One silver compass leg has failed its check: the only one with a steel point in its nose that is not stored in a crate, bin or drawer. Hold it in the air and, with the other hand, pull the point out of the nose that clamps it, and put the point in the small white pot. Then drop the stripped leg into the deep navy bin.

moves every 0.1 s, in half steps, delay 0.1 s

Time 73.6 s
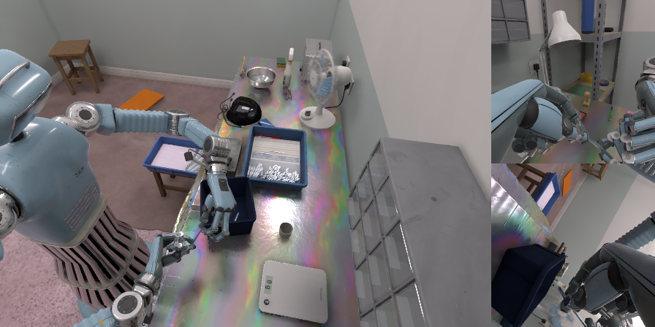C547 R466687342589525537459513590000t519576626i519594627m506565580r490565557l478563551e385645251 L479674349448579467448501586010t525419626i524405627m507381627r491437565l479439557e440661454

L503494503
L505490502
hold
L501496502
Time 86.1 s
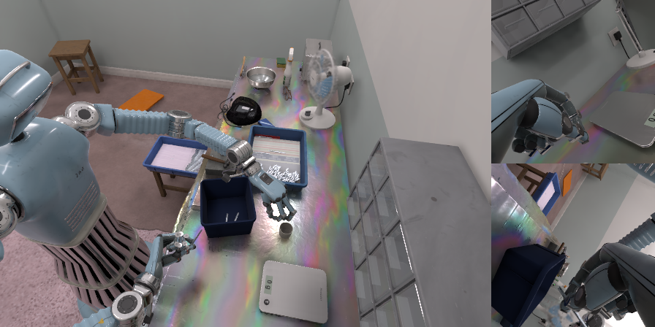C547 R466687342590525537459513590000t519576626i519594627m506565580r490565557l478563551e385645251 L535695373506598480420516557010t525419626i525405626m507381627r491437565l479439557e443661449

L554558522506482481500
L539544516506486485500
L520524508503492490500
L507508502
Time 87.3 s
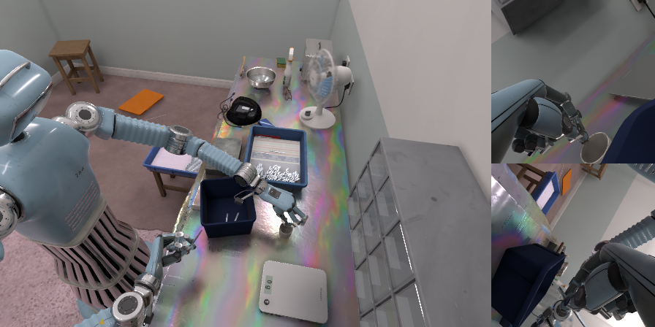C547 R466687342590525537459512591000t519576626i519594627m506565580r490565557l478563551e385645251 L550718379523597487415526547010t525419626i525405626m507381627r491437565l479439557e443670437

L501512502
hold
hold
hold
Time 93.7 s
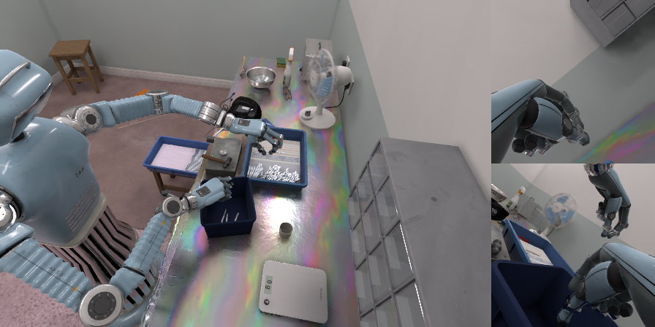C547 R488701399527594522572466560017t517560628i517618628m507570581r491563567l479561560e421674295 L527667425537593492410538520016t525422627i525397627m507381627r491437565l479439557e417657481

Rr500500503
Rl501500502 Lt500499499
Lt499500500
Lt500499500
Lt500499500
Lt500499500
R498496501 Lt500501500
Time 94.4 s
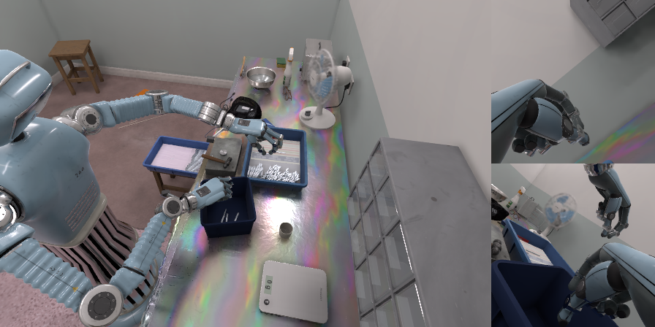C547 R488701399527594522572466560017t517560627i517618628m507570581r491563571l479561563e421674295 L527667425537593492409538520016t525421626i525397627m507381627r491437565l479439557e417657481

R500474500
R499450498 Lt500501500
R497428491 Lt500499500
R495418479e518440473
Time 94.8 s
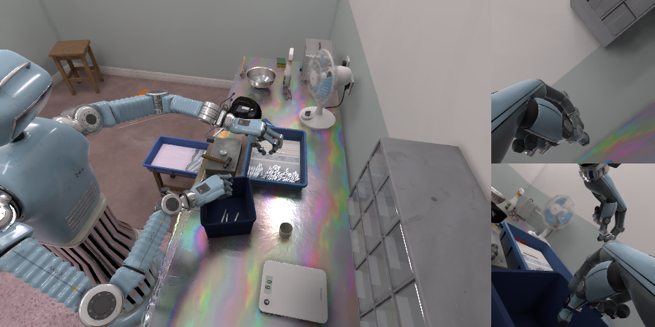C547 R488696399527594522572466560017t517560627i517618628m507570581r491563571l479561563e423671294 L527667425537593492409538520017t525422626i525397627m507381627r491437565l479439557e417657481

R490428453
R486448429 Lt500501500
R483468413 Lt500501500
R481480407
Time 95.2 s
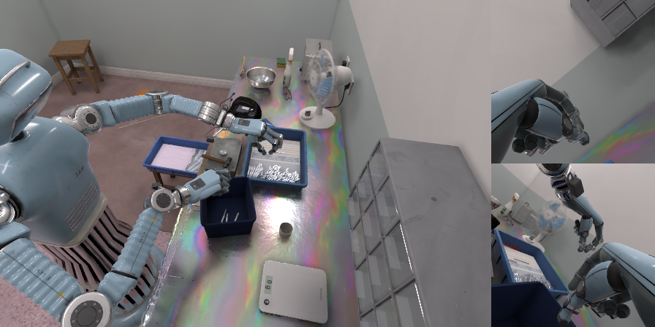C547 R485681389527594522572466560017t517560627i517618628m507570581r491563571l479561563e423659284 L527667425537593491410538520015t525421626i525397627m507381627r491437565l479439557e417657481

R480488405
R480490405e439454422 Lt500499500
R481490407
R481490407
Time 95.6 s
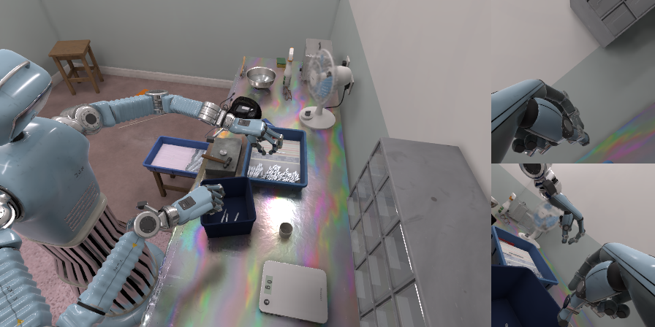C547 R481677369527594522572465560017t517560627i517618628m507570581r491563571l479561563e411651267 L527667425537593491410538520016t525422627i525397627m507381627r491437565l479439557e417657481

R480490405 Lt500501500
R481490407 Lt500501500
R485490420
R489492438
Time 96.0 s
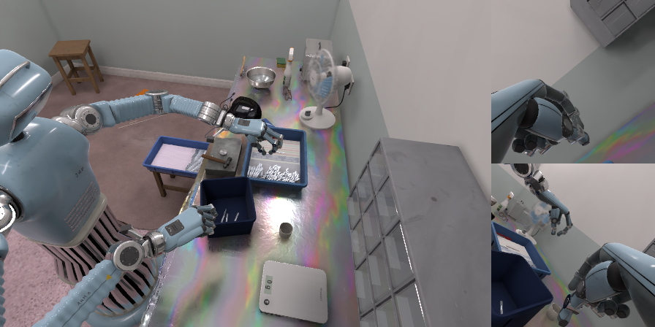C547 R477675349527594522572465560017t517560627i517618628m507570581r491563571l479561563e395640254 L527667425537593491410538520016t525422626i525397627m507381627r491437565l479439557e417657481

R495496466 Lt500499500
L500500500
hold
Lt500501500
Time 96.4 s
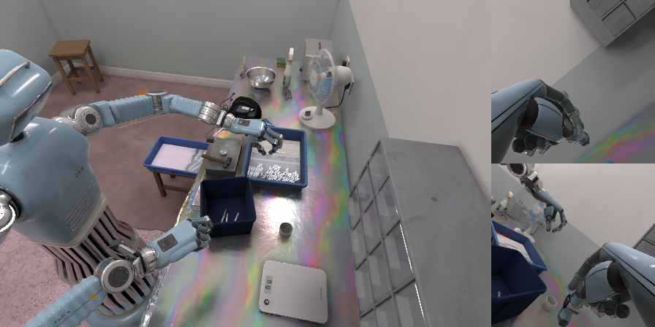C547 R475674340527594522572465560017t517560627i517618628m507570581r491563571l479561563e388633251 L527667425537593492410538520016t525422627i525397627m507381627r491437565l479439557e417657481

R498500494 Lt500501500
R493500475
R490500453
R489500438 Lt500499500
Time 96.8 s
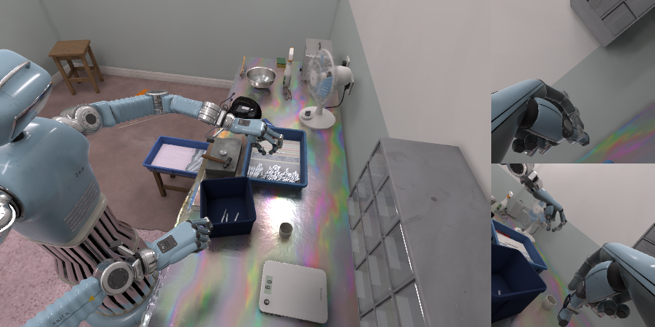C547 R475674338527594522572466560017t517560627i517618628m507570581r491563571l479561563e386632250 L527668425537593492409538520017t525422627i525397627m507381627r491437565l479439557e417657481

R490500434
R490500434
R490500436 Lt500501500
R491498437 Lt500501500
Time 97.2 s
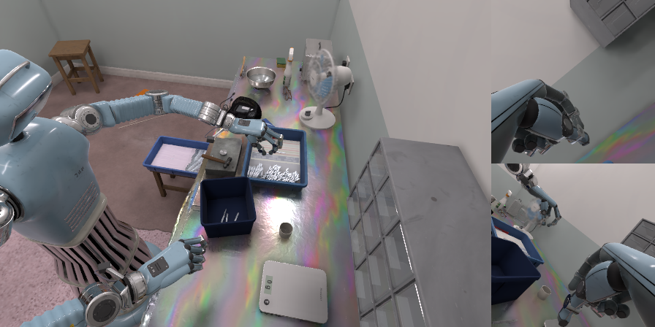C547 R472674324527594522572465560017t517560627i517618628m507570581r491563571l479561563e378619249 L527667425537593491410538520016t525421627i525397627m507381627r491437565l479439557e417657481

R488502441
R488504441
R489504443 Lt500499500
R492502465
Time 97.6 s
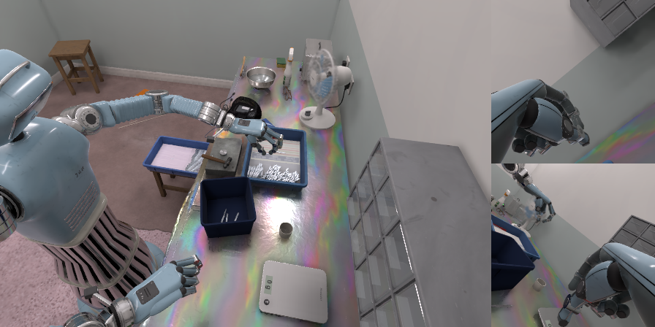C547 R470673310527594522572465560017t517560627i517618628m507570581r491563571l479561563e373608250 L527667425537593491410538520017t525422627i525397627m507381627r491437565l479439557e417657481

R496502489
R500502500499500503500 Lt500501500
Lt500501500
hold
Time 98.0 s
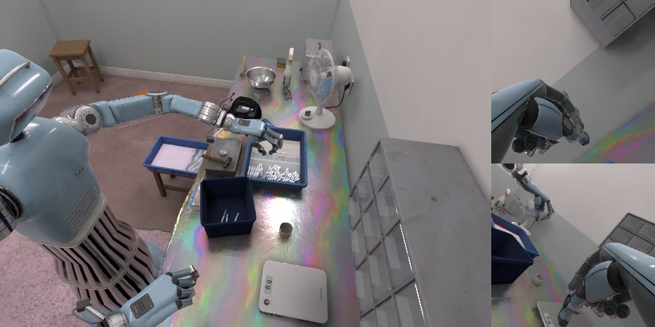C547 R469674306526594522572466560017t517560627i517618628m507570581r491563571l479561563e371607250 L527667425537593492409538520016t525421627i525397627m507381627r491437565l479439557e417657481

hold
Lt500499500
hold
hold
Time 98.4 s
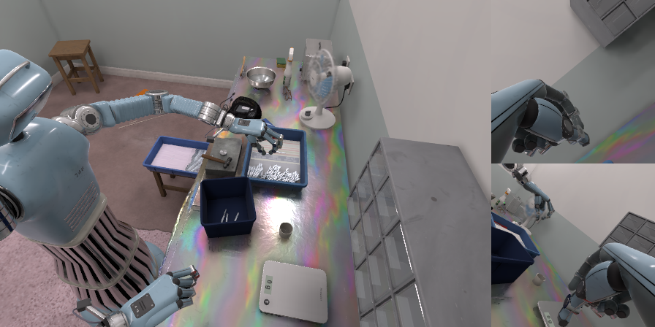C547 R469674306526594522572466560017t517560627i517618628m507570581r491563571l479561563e371607250 L527667425537593492409538520017t525422627i525397627m507381627r491437565l479439557e417657481

Lt501500500
Lt500501500
hold
hold
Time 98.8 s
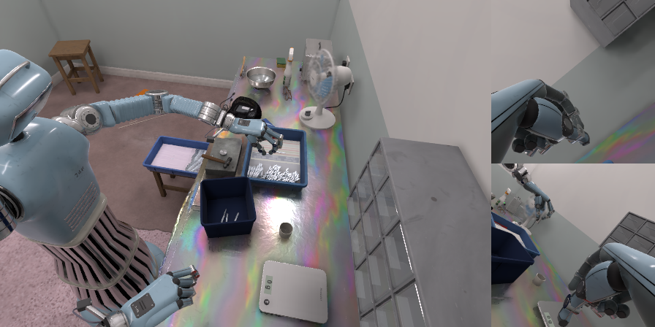C547 R469674306526594522572466560017t517560627i517618628m507570581r491563571l479561563e371607250 L527667425537593492409538520016t526422627i525397627m507381627r491437565l479439557e417657481

hold
Lt500499500
done
